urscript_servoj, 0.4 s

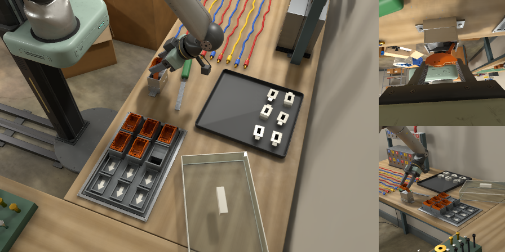R joints 8 46 8 95 -6 87 3, 433 -22 104, -73 0 -68, -1 -100 0, 61. Torso joints 575. Base. Camera 774 -690 814, -19 54 -82, 94 35 2
servoj([0.1454, 0.8105, 0.1464, 1.6529, -0.1030, 1.5126, 0.0606])
rq_move(114)
set_torso([0.575])
set_base([0.000, 0.000, 0.0000])

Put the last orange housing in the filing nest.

servoj([0.1457, 0.8439, 0.1412, 1.6549, -0.1062, 1.4755, 0.0606])
rq_move(123)
